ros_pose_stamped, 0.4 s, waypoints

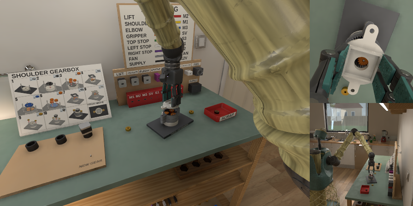R 155 -736 955, 1 0 -100, 41 -91 0, 48. Camera 365 -162 1263, -20 -86 -47, -97 24 -3
pose: {position: {x: 0.1555, y: -0.7357, z: 0.9554}, orientation: {x: 0.977, y: 0.212, z: 0.004, w: 0.000}}
gripper: {position: 0.0483}

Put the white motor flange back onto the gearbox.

pose: {position: {x: 0.1534, y: -0.7341, z: 0.9509}, orientation: {x: 0.977, y: 0.212, z: 0.003, w: -0.001}}
gripper: {position: 0.0359}
